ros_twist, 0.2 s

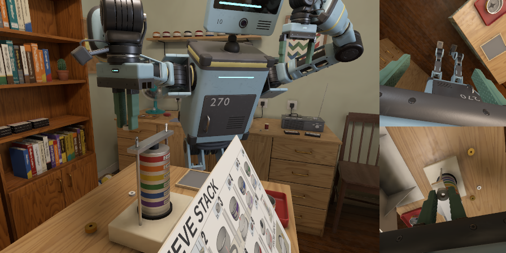R 575 -481 307, 0 0 -100, -72 -70 0, 21. L 339 136 456, 0 0 -100, 0 -100 0, 110. Base. Camera 1064 -498 421, -92 29 -25, 30 95 2

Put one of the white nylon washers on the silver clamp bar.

right_twist: {linear: {x: 0.026, y: 0.035, z: -0.024}, angular: {x: 0.00, y: 0.02, z: 0.01}}
right_gripper: {position: 0.010}
left_twist: {linear: {x: 0.000, y: 0.000, z: 0.000}, angular: {x: 0.00, y: 0.00, z: 0.00}}
left_gripper: {position: 0.110}
cmd_vel: {linear: {x: 0.000, y: 0.000}, angular: {z: 0.00}}
